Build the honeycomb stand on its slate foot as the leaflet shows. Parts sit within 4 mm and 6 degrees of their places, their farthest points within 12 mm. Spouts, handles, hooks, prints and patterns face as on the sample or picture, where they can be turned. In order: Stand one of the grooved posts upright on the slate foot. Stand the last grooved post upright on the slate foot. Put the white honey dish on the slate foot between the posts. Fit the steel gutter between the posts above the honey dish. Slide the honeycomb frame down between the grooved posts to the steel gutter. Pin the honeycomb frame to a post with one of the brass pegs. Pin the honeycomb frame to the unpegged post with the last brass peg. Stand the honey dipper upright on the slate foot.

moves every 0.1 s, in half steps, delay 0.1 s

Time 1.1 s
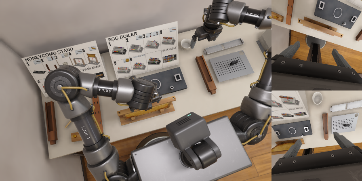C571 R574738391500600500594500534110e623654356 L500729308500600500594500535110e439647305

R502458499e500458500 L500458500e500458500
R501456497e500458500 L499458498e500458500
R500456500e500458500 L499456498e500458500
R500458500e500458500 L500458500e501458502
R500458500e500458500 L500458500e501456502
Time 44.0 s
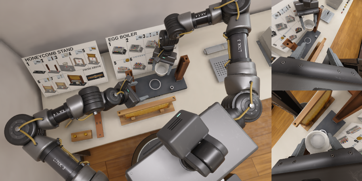C571 R519766361491592463403501526071e579675386 L496729325556572541559500419074e401672272

R485626498501464502500
R490622499503472501500
R494608501502484499500
R498594501500492500500
R500570500501496502500
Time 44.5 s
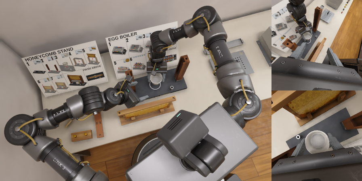C571 R516796361501593462400501500071e563693384 L496729325556572541559500419074e401672272

R500550500
R498524501
hold
hold
hold
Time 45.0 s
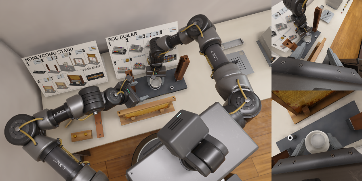C571 R516805361501593463400500499071e561697383 L496729325556572541559500419074e401672272

hold
R502500499
R501504497
R499508498
R500510500
R500512500
R500512500
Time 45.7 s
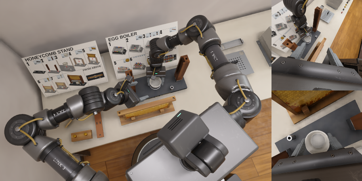C571 R516807361501593463400500499071e561699382 L496729325556572541559500419074e401673272

R500512500
R500510500
R500510500
R500512500
R502512499
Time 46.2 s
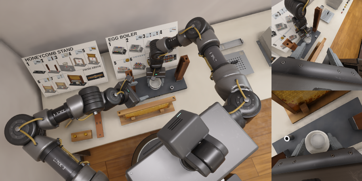C571 R516810361501593463400500499071e560701382 L496729325556572541559500419074e401672272

R502512499
R502514499
R500500500
hold
hold
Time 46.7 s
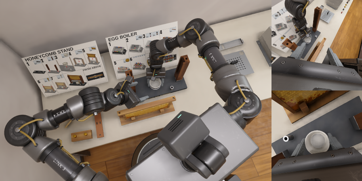C571 R516810361501593463400500499071e560702381 L496729325556572541559500419074e401673272

hold
hold
hold
R502500499500500500513
hold
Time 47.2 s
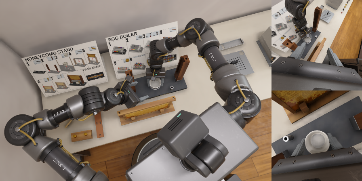C571 R516810361501593463400500499071e560702381 L496729325556572541559500419074e401672272

hold
hold
R499496498500500500512
R500478500
R498454501
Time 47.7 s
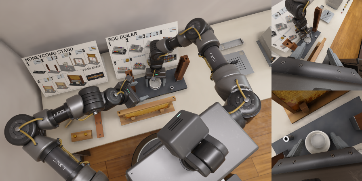C571 R516810361501593463400500499096e561701382 L496729325556572541559500419074e401673272

R487424506500508500500
R476404507503516501500
R472386515503522501500
R477378519503524501469e533420508
R486372527504526502500e542414512
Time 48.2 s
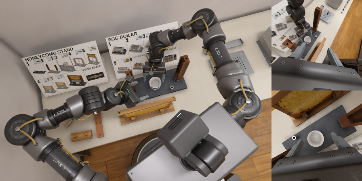C571 R512787363496593465401500511096e567685385 L496729325556572541559500419074e401673272

R501374532506528501500
R518380541504528500500
R533384546504528500500
R549394552504526500500
R563406557504526500500
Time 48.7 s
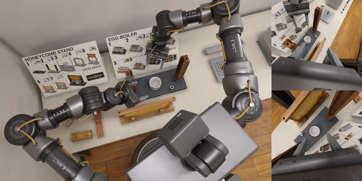C571 R515755373486595472407497535065e585666385 L496729325556572541559500419074e401672272

R579422564506526499500e593454483
R591436568506526499500e592464478
R601456569505524497500e590480478
R607474568507524496500e587494477
R613492569507524496500e586504475
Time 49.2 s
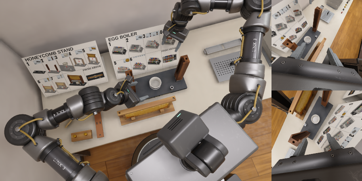C571 R538738390482596480417496556065e609659380 L496729325556572541559500419074e401672272

R615504568508524498500e580512474
R614520564508522498500
R615532561509522495500
R613542558509524495500
R611550554509524495500
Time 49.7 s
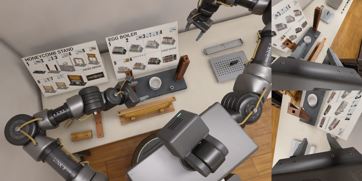C571 R567742406481598491430493571065e628665373 L496729325556572541559500419074e401673272

R610558550509522495500
R606564547509522495500
R606572543509524495500
R603578538510524494500
R602582532510522494500
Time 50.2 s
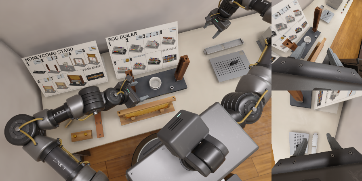C571 R595758418484599501446491584065e639675368 L496729325556572541559500419074e401672272

R598586526512522493500
R595590521512524493500
R588588517510524494500
R575580511510520494500
R560568506510516494500
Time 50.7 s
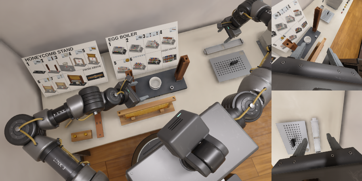C571 R620780424491599511464486592065e643683364 L496729325556572541559500419074e401672272

R546554502506514494500e503526493
R533538501505510497500
R516520499503506498500
hold
hold
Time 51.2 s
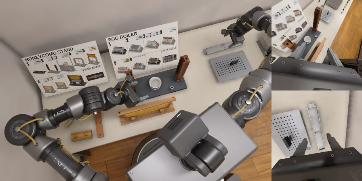C571 R629791424495599517472483595065e644687363 L496729325556572541559500419074e401673272

hold
hold
R509522506
R520546514
R524570520
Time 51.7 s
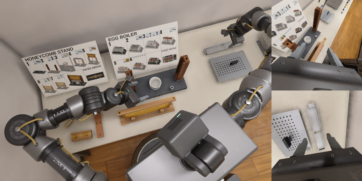C571 R630794425496599517472483595065e642689365 L496729325556572541559500419074e401673272

R521582522
R511586521
R502578515
R496562509
R499544506
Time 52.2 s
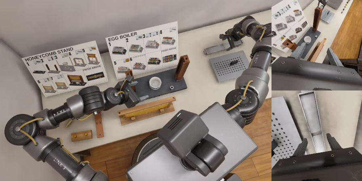C571 R633814430496599516472483595065e629704371 L496729325556572541559500419074e401673272

R498522504
hold
hold
hold
hold
R500500500501500502460
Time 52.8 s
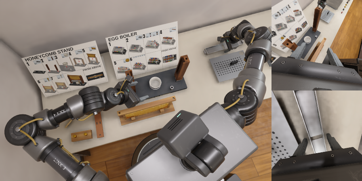C571 R633818431496599517472483594065e627707371 L496729325556572541559500419074e401673272

R500500500501500502460
R502500499500500500460
R502500499500498500460
R502496499500500500490
R502478496500500500490
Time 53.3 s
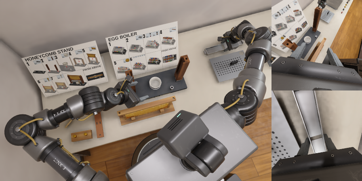C571 R633818431495598517472482594047e627707371 L496729325556572541559500419074e401673272

R499454494500500500490
R493424493500496500500
R478402495500488500500
R460392496500476500500
R441388496500462500500
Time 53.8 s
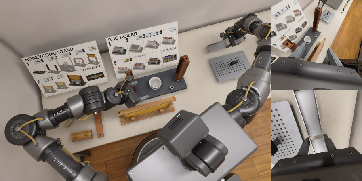C571 R629799430494598517464482592047e637691368 L496729325556572541559500419074e401673272

R428396493498446501500
R418400489498434501500
R412406483498426501500
R409410478500424500500
R407416470500422500500
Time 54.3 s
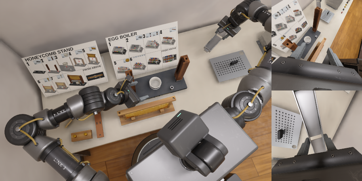C571 R609774426486598511420482557047e640681366 L496729325556572541559500419074e401673272

R404418465500420500500
R402424462500420500500
R402428459499422498500e461458524
R403432454497422499500e459458525
R403434449498422501500e456460524
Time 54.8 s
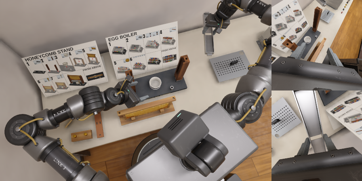C571 R585755416483599499402483492047e634672371 L496729325556572541559500419074e401672272

R402440443498422501500e449458524
R402442440500422500500
R404446439500424500500
R402448436498424501500e431448521
R404454432498422501500e419434517
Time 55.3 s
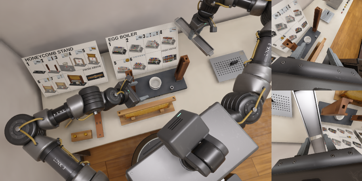C571 R560741401488599489430483430047e619661377 L496729325556572541559500419074e401672272

R408458430500422500500e414436513
R407464425500424500500e413450511
R409468424498424501500e409458509
R409474420498426501500e403462506
R408482418498430501500e398468502
